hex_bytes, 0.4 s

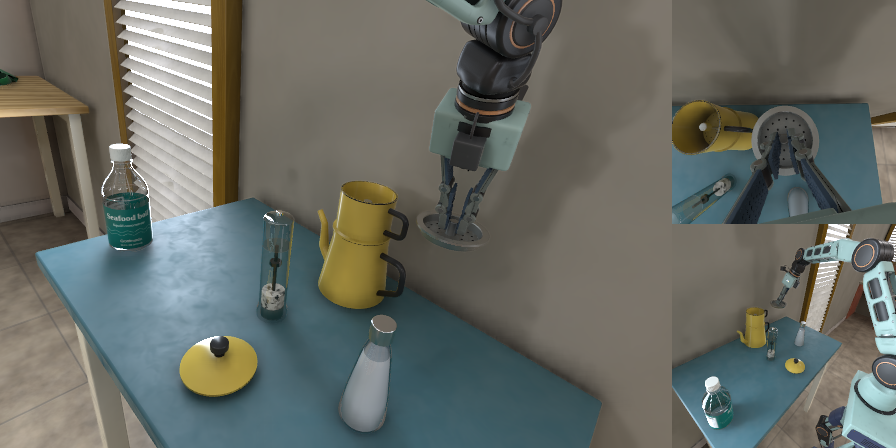R 208 221 503, 18 92 34, 89 0 -46, 14. Base. Camera 468, 6 45 89, 99 -14 0

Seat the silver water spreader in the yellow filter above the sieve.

A113D4744800800800FFF800800800
